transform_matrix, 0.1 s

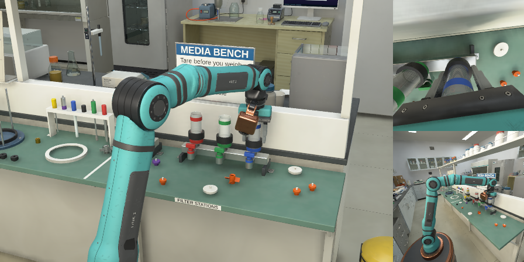R 747 -237 121, 0 0 -100, 9 -100 0, 59. Camera -781 -561 796, 87 31 -38, 33 -94 -1
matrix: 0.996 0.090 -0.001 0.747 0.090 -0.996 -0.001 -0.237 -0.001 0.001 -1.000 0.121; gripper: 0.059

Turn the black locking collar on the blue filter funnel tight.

matrix: 0.924 0.381 -0.002 0.747 0.381 -0.924 0.000 -0.237 -0.001 -0.001 -1.000 0.121; gripper: 0.074
